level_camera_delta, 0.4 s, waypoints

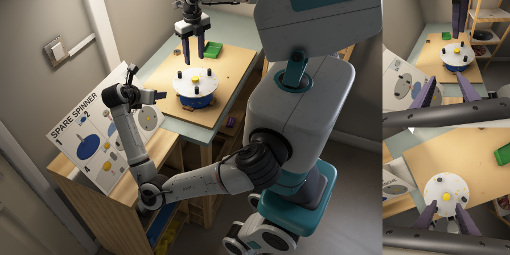R -23 698 1005, 0 100 0, 83 0 56, 55. L -170 720 825, 30 62 73, 94 -7 -33, 59. Base. Camera 1783, -4 74 67, 100 5 0

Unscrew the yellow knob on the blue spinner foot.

R500500501499595500500 L513530575483513515488 B500500500
